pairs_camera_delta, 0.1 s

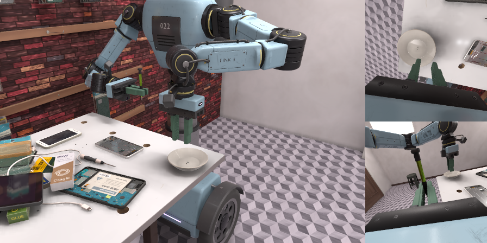R -135 -102 1022, 84 21 -50, -54 34 -77, 8. L -3 43 809, 0 92 40, -84 -22 50, 28. Camera 427, 0 -92 -39

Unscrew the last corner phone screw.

R: position x=+0 y=+0 z=+0 grip=-8 | L: position x=-32 y=-36 z=+32 rotation rx=+0.1 ry=+0.0 rz=-0.1
